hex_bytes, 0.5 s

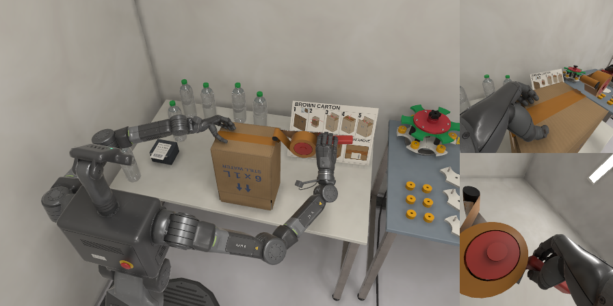R 295 1046 1038, 28 3 96, -20 -98 9, 16, tips 15 28 124, 22 59 125, 4 59 125, -13 58 122, -28 57 109. L -85 1089 1136, 69 69 -21, -46 20 -87, 58, tips 16 -10 124, 21 -83 125, 4 -83 125, -12 -85 121, -28 -86 109. Base. Camera 2228, -5 73 68, 100 7 0

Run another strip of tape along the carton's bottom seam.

7FB7FF81A800800800FB17F97FF80D80381180A7FD7FE8108008008008117FD8028008008008008008005B08027F27FB80080080080080080080780C7FD8107F680A800800800
